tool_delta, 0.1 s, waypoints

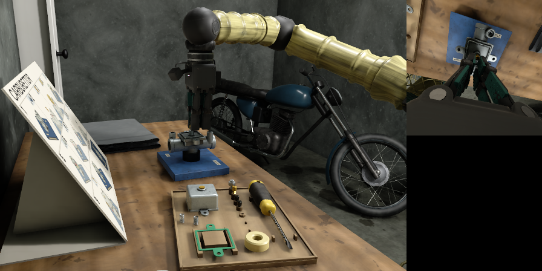R -7 227 884, -1 100 0, -33 0 94, 8. Camera 1164, 0 28 96, 100 -1 0

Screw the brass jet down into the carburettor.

R501495499501501528492
